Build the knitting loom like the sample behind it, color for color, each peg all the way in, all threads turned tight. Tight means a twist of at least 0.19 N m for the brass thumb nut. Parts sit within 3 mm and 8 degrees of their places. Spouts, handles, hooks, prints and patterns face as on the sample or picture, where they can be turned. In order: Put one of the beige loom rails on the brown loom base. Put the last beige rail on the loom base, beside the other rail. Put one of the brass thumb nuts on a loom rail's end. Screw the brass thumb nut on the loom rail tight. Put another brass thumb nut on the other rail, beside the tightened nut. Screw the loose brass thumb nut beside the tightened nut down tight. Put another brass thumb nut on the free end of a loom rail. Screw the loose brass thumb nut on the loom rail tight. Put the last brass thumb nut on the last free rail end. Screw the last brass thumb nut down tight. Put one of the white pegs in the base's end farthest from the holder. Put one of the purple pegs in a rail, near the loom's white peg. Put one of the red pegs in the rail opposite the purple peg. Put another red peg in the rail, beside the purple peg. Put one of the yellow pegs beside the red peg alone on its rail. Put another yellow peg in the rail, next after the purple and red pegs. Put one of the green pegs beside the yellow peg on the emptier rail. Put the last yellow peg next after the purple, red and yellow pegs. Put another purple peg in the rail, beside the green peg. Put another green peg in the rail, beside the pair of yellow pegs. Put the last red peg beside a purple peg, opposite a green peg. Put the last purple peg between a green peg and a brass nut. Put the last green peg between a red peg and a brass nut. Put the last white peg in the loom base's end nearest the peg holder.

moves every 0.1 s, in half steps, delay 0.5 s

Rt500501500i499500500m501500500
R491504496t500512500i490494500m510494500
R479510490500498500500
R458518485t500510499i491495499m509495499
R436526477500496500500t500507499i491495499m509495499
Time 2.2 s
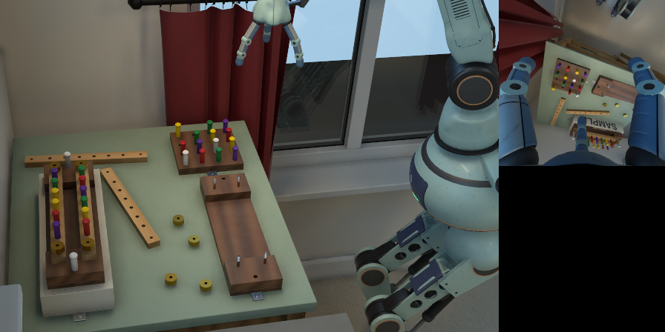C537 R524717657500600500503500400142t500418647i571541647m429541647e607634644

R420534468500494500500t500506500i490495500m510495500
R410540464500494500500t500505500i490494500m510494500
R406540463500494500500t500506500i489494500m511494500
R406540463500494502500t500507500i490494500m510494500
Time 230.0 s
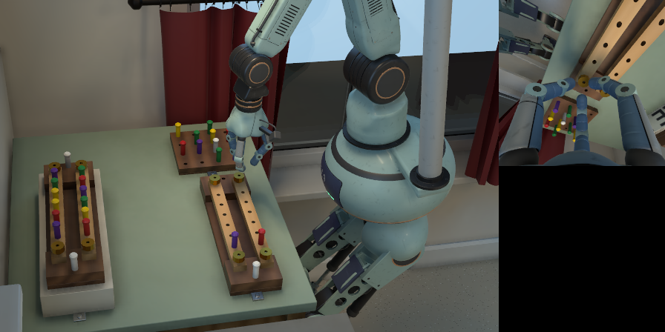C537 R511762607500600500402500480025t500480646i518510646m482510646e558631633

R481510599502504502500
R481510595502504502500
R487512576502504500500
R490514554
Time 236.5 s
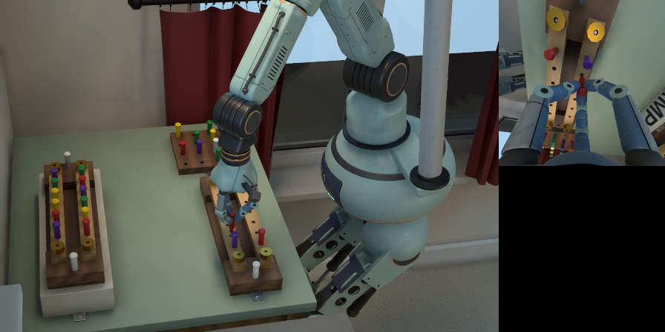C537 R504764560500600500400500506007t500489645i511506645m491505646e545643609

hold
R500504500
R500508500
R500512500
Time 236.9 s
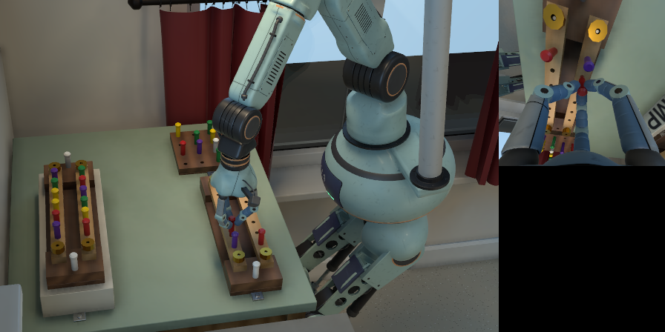C537 R504767560500600500400500506007t500489645i511506645m491505646e544644608

R500514500
R500514500
R502516500
R502518500
R500518500
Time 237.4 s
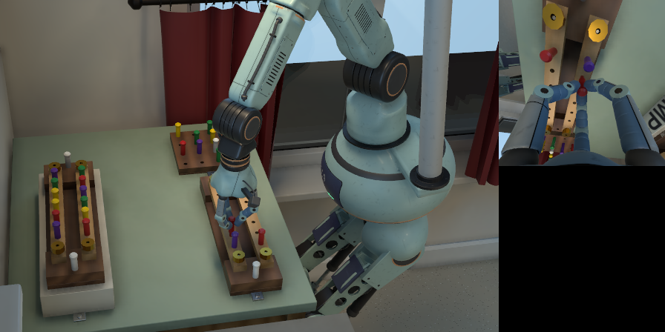C537 R504768560500600500400500506007t500489645i511506645m491505646e544644608

R500518500
R500516500
hold
R500514500t500511494m513492492
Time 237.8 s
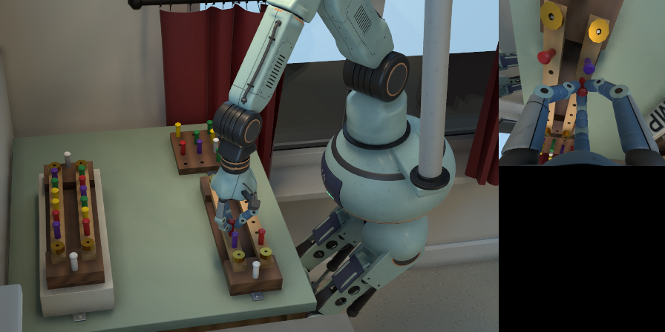C537 R504769560499600500400499506007t500489645i511506645m491505646e543645607

hold
Rt500510495m515492491
R500512500t500508497i489494495m511494494
R500508500t500503499i496498498m504498498
R500504500t500499500i501501500m499500500
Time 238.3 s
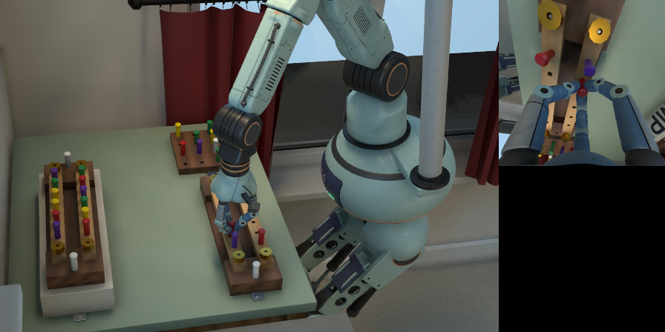C537 R504771560499600499400499506006t500489645i511506645m491504645e542645606

Rt500497500i502502500m497502500
R500500500t500495500i504502500m496502500
R500486500t500494500i505503500m493505500
R500470504t500495501i505503501m494504501
R501454520i502502501
R499450540500502500500
R498466570i500500501
R501490592502502500500t500499500
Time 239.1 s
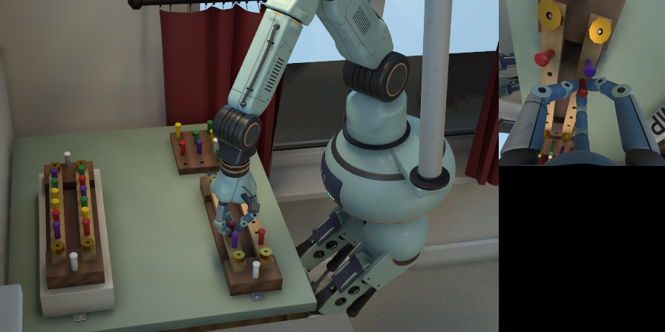C537 R504771560500600500400500506013t500485646i514508645m489506645e542645606

R499502602502504498500
R500506606
R500508606500502500500
R499510604500504500500
